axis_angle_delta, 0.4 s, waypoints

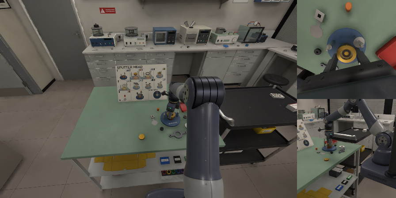R 594 21 61, 0 -1 -100, 90 -43 0, 58. Base. Head 3 40. Camera 26 157 674, 76 3 -65, 4 -100 0

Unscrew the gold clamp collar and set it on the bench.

position: 0.0 0.0 0.0; rotation: 0.01 0.00 -1.00 29.7; gripper: 7.3
base: 0.0 0.0 0.0
